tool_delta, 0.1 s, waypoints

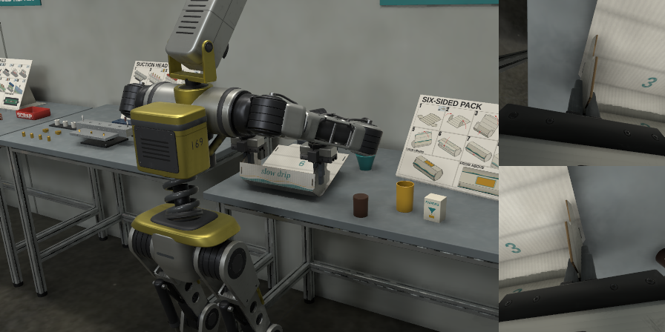R 189 687 1769, 2 100 2, 84 -1 -55, 2. L -40 688 1920, 2 100 2, 84 0 -55, 1. Base. Camera 1545, -2 33 94, 100 6 0

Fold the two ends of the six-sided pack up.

R486500500500526500498 L487499500501525500499 B500500500
